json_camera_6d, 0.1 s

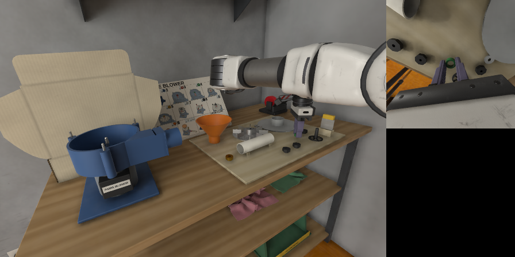R 436 19 735, 8 93 36, 24 -37 90, 23. Base. Camera 362, -9 -93 -36
{"arm": {"position": [0.436, 0.019, 0.735], "rotation": [-0.967, -0.011, 0.254, 0.240, -0.367, 0.899], "gripper": 0.023}, "base": [0.000, 0.000, 0.000]}

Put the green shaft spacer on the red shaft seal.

{"arm": {"position": [0.415, -0.015, 0.717], "rotation": [-0.967, -0.011, 0.253, 0.240, -0.368, 0.899], "gripper": 0.020}, "base": [0.000, 0.000, 0.000]}
